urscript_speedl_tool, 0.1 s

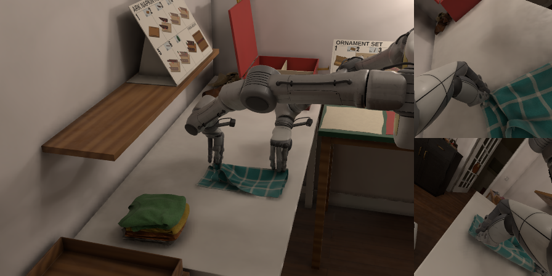R 230 845 1434, -11 94 -33, -31 -34 -89, 0, tips 17 39 135, 25 51 135, 9 55 137, -11 51 131. L 6 845 1504, -4 97 -25, -18 -25 -95, 0, tips 18 -46 134, 25 -56 135, 8 -54 137, -11 -51 132. Base. Camera 888, -2 45 89, 100 4 0

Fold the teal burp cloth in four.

speedl(in_tool([0.000, -0.068, 0.022, -0.09, 0.00, 0.00]), a=5) # right
rq_move(254) # right
set_thumb([0.000, 0.000, 0.000]) # right
set_index([0.000, 0.000, 0.000]) # right
set_middle([0.000, 0.000, 0.000]) # right
set_ring([0.000, 0.000, 0.000]) # right
speedl(in_tool([0.005, -0.065, 0.028, -0.08, 0.00, 0.00]), a=5) # left
rq_move(255) # left
set_thumb([0.000, 0.000, 0.000]) # left
set_index([0.000, 0.000, 0.000]) # left
set_middle([0.000, 0.000, 0.000]) # left
set_ring([0.000, 0.000, 0.000]) # left
set_base([0.000, 0.000, 0.00])
